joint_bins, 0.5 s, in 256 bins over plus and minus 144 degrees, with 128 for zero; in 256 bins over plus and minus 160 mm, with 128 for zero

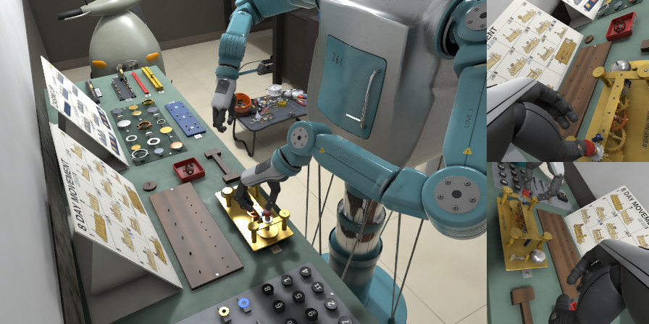R joints 21 71 -45 134 48 -50 20, 339 -227 156, -1 0 -100, 76 65 0, 10, tips 18 30 106, 17 65 108, 6 44 74. L joints 49 36 -79 118 25 -66 49, 388 56 114, 0 0 -100, -83 56 0, 26, tips 15 -27 124, 24 -67 125, 7 -68 125. Torso joints 432. Base. Camera 692 640 717, -34 -73 -59, -89 45 -4

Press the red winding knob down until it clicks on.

128 128 128 128 128 128 128 26 128 128 128 128 128 128 128 128 128 127 127 127 126 127 130 128 72 128 128 128 128 128 128 128 128 128 128 128 128 128
